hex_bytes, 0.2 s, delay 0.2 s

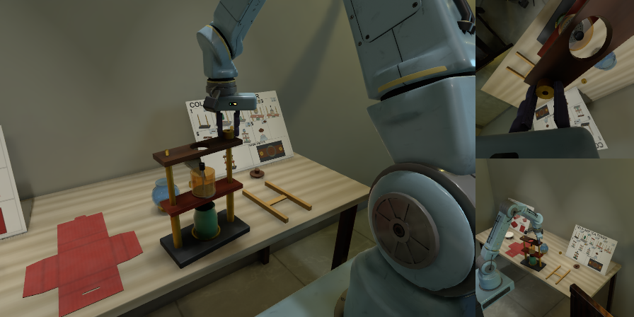R -38 202 622, 0 100 1, -100 0 -4, 26. Camera 477, 0 40 92, 100 1 0

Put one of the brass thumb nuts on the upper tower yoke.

7E28018018027FF9DAFF7
